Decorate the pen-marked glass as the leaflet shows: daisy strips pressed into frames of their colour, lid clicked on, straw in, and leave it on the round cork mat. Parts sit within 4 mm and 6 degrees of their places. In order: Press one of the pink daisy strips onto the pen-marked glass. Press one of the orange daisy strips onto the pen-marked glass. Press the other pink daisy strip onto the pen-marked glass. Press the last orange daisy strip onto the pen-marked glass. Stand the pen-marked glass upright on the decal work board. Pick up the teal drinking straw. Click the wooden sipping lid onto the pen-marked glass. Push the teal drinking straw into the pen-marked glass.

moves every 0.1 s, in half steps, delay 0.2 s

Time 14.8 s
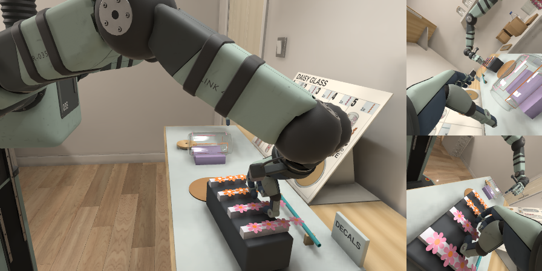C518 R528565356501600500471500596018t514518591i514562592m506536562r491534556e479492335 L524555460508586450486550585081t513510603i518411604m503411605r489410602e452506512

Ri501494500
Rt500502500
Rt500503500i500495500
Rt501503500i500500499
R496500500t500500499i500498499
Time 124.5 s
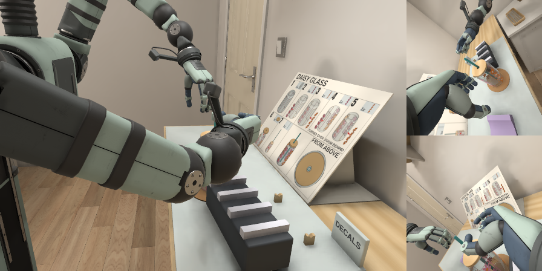C518 R514531385468497595594506532016t514519591i514560591m505537562r492533555e453504296 L497537427500600500437500578050t513492604i518429605m503429606r489429602e428450469

done
